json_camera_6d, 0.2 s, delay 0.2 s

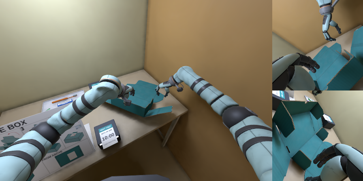R 172 29 694, 4 77 64, -90 -26 36, 32, tips 13 17 105, 18 61 105, 4 62 105. L -38 45 563, 3 67 74, -44 67 -59, 62, tips 12 -2 105, 18 -76 105, 3 -77 106. Base. Head -2 40. Camera 1440, 0 -72 -69
{"right": {"position": [0.172, 0.029, 0.694], "rotation": [-0.438, 0.589, -0.680, -0.898, -0.256, 0.357], "gripper": 0.032, "thumb": [0.013, 0.017, 0.105], "index": [0.018, 0.061, 0.105], "middle": [0.004, 0.062, 0.105]}, "left": {"position": [-0.038, 0.045, 0.563], "rotation": [0.895, 0.310, -0.320, -0.445, 0.675, -0.589], "gripper": 0.062, "thumb": [0.012, -0.002, 0.105], "index": [0.018, -0.076, 0.105], "middle": [0.003, -0.077, 0.106]}, "base": [0.000, 0.000, 0.000], "head": [-0.034, 0.695]}

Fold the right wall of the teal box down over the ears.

{"right": {"position": [0.115, 0.042, 0.728], "rotation": [-0.465, 0.507, -0.726, -0.885, -0.278, 0.373], "gripper": 0.034, "thumb": [0.013, 0.016, 0.105], "index": [0.018, 0.062, 0.105], "middle": [0.004, 0.063, 0.105]}, "left": {"position": [-0.038, 0.046, 0.564], "rotation": [0.897, 0.306, -0.320, -0.442, 0.670, -0.597], "gripper": 0.062, "thumb": [0.013, -0.002, 0.105], "index": [0.018, -0.076, 0.105], "middle": [0.004, -0.077, 0.106]}, "base": [0.000, 0.000, 0.001], "head": [-0.035, 0.696]}
